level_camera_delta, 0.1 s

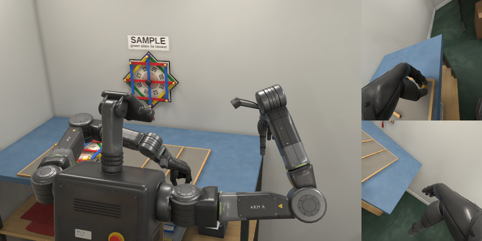R 260 576 1137, 0 100 0, 28 0 96, 96, tips 15 -12 123, 21 106 124, 4 106 125, -13 107 122, -28 104 102. L -20 811 1245, 0 100 0, -95 0 -32, 7, tips 15 -34 125, 24 -55 126, 6 -57 126, -10 -40 66, -22 -39 59. Base. Camera 853, -1 39 92, 100 3 0

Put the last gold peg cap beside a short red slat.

R499500500500500500500 L500491500500500500493t501493497i499502498m500502498r500500497l501500498 B500500500
